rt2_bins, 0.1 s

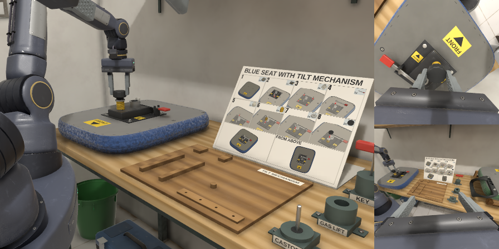R 282 -345 415, 62 67 -41, 75 -66 5, 110. L 317 527 166, 0 0 -100, -95 30 1, 46. Base. Camera 248 -724 391, 24 93 -28, 97 -25 0

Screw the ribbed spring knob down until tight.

0 128 128 128 128 128 128 0 128 128 128 128 128 128 107 128 128 128
